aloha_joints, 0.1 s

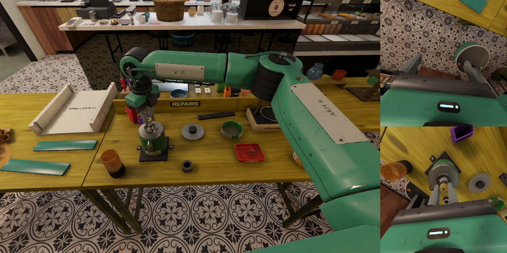R joints 96 8 -93 78 -83 89 -159, 613 62 173, -1 1 -100, 76 -65 -1, 20. L joints -53 83 79 112 96 -115 17, 379 571 274, 0 0 -100, 0 -100 0, 110. Torso joints 582. Base. Head -10 44. Camera 135 -11 577, 71 -13 -70, -17 -99 0
[-0.927, 1.457, 1.382, 1.958, 1.683, -2.013, 0.305, 1.00, 1.677, 0.134, -1.615, 1.361, -1.453, 1.554, -2.778, 0.18, 0.582, 0.000, 0.000, 0.000, -0.173, 0.768]

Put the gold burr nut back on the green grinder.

[-0.927, 1.457, 1.382, 1.958, 1.683, -2.013, 0.305, 1.00, 1.670, 0.134, -1.619, 1.363, -1.459, 1.547, -2.777, 0.00, 0.582, 0.000, 0.000, 0.000, -0.171, 0.768]
